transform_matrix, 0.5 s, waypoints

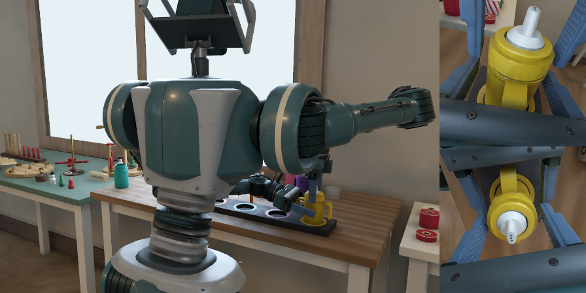R 446 -137 106, 0 1 -100, 99 11 0, 70. L 445 -142 64, 1 -98 -21, -100 -1 -2, 82. Base. Camera -666 -482 483, 83 52 -19, 53 -85 0
right matrix: -0.112 0.994 0.000 0.446 0.994 0.112 0.005 -0.137 0.005 0.000 -1.000 0.106; gripper: 0.070
left matrix: -0.013 -1.000 0.014 0.445 -0.211 -0.011 -0.978 -0.142 0.977 -0.016 -0.210 0.064; gripper: 0.082
base: 0.000 0.000 0.000

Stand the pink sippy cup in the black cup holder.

right matrix: -0.168 0.986 0.001 0.498 0.986 0.168 0.005 -0.170 0.004 0.002 -1.000 0.163; gripper: 0.082
left matrix: -0.013 -1.000 0.014 0.445 -0.210 -0.011 -0.978 -0.079 0.978 -0.016 -0.210 0.083
